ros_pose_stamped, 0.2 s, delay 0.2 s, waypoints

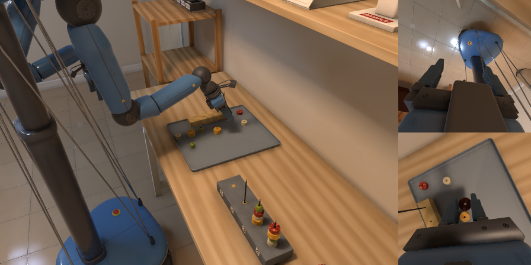R 555 -285 102, 43 -25 -87, -50 -86 -1, 29. L 180 222 132, 0 0 -100, 0 -100 0, 94. Base. Camera -166 -1077 816, 46 65 -60, 80 -60 -4
right_pose: {position: {x: 0.5555, y: -0.2847, z: 0.1024}, orientation: {x: 0.932, y: -0.253, z: 0.250, w: 0.065}}
right_gripper: {position: 0.0293}
left_pose: {position: {x: 0.1804, y: 0.2224, z: 0.1316}, orientation: {x: 1.000, y: 0.000, z: 0.000, w: 0.000}}
left_gripper: {position: 0.0940}
base: {forward: 0.0000, left: 0.0000, turn_left: 0.000}

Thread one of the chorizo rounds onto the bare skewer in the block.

right_pose: {position: {x: 0.4698, y: -0.3614, z: 0.1423}, orientation: {x: 0.895, y: -0.363, z: 0.241, w: 0.096}}
right_gripper: {position: 0.0276}
left_pose: {position: {x: 0.1806, y: 0.2220, z: 0.1318}, orientation: {x: 1.000, y: 0.000, z: 0.000, w: 0.000}}
base: {forward: 0.0004, left: 0.0000, turn_left: 0.000}
